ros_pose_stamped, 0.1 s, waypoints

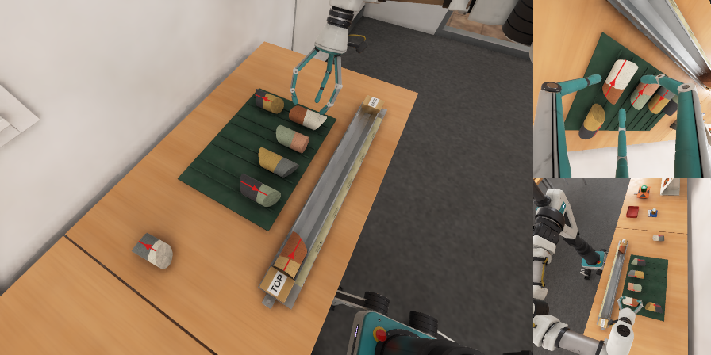R 544 -511 74, 5 40 -91, 12 91 41, 85, tips 0 -52 199, 41 24 199, -41 24 199. Base. Camera 445 49 584, 21 -46 -86, -92 -39 -1
pose: {position: {x: 0.5435, y: -0.5113, z: 0.0735}, orientation: {x: 0.066, y: 0.976, z: 0.207, w: 0.014}}
gripper: {position: 0.0849}
thumb: {thumb_x: 0.0000, thumb_y: -0.0518, thumb_z: 0.1994}
index: {index_x: 0.0409, index_y: 0.0236, index_z: 0.1992}
middle: {middle_x: -0.0411, middle_y: 0.0238, middle_z: 0.1991}
base: {forward: 0.0000, left: 0.0000, turn_left: 0.000}

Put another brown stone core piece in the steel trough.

pose: {position: {x: 0.5450, y: -0.4959, z: 0.0391}, orientation: {x: 0.063, y: 0.977, z: 0.206, w: 0.011}}
gripper: {position: 0.0851}
thumb: {thumb_x: 0.0000, thumb_y: -0.0526, thumb_z: 0.1994}
index: {index_x: 0.0406, index_y: 0.0239, index_z: 0.1994}
middle: {middle_x: -0.0407, middle_y: 0.0243, middle_z: 0.1990}
base: {forward: 0.0000, left: -0.0001, turn_left: 0.000}
